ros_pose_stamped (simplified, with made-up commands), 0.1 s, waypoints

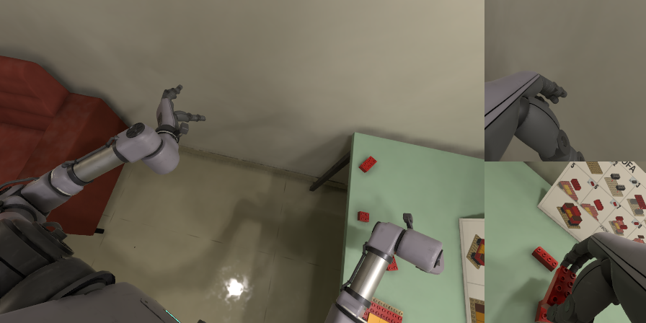R 489 -396 86, 1 0 -100, 40 -92 0, 57, tips 14 10 124, 24 82 125, 5 82 125, -12 42 56, -28 39 51. L 462 401 247, 83 -5 -56, -23 -94 -25, 96, tips 15 12 123, 26 -106 124, 5 -106 125, -16 -106 122, -40 -102 103. Base. Camera 206 31 832, 30 20 -93, 56 -83 0
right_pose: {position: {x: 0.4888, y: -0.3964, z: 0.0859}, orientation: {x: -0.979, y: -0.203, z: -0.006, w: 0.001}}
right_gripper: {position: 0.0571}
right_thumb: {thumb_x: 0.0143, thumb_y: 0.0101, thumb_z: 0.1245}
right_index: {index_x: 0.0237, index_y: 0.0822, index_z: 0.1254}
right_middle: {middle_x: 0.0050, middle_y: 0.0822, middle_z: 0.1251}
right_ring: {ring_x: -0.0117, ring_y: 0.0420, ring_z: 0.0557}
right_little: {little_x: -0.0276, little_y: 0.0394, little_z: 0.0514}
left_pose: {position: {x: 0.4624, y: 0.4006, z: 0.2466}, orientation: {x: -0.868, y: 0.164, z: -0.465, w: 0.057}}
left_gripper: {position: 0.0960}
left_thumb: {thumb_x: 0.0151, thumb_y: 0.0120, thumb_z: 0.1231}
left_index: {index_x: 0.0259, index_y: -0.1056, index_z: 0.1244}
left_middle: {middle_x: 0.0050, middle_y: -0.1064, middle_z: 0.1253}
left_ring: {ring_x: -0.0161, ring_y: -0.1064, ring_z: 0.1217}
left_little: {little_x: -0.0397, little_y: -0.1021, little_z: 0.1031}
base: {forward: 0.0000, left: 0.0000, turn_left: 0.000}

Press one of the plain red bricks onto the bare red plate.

right_pose: {position: {x: 0.3677, y: -0.4099, z: 0.0920}, orientation: {x: -0.993, y: -0.118, z: -0.005, w: 0.003}}
right_gripper: {position: 0.0429}
right_thumb: {thumb_x: 0.0185, thumb_y: 0.0525, thumb_z: 0.1133}
right_index: {index_x: 0.0217, index_y: 0.0607, index_z: 0.1214}
right_middle: {middle_x: 0.0050, middle_y: 0.0595, middle_z: 0.1191}
right_ring: {ring_x: -0.0116, ring_y: 0.0421, ring_z: 0.0556}
right_little: {little_x: -0.0272, little_y: 0.0391, little_z: 0.0521}
left_pose: {position: {x: 0.4627, y: 0.4007, z: 0.2464}, orientation: {x: -0.868, y: 0.164, z: -0.465, w: 0.057}}
left_thumb: {thumb_x: 0.0150, thumb_y: 0.0119, thumb_z: 0.1231}
left_index: {index_x: 0.0259, index_y: -0.1054, index_z: 0.1244}
left_middle: {middle_x: 0.0050, middle_y: -0.1062, middle_z: 0.1253}
left_little: {little_x: -0.0397, little_y: -0.1020, little_z: 0.1032}
base: {forward: 0.0001, left: 0.0000, turn_left: 0.000}
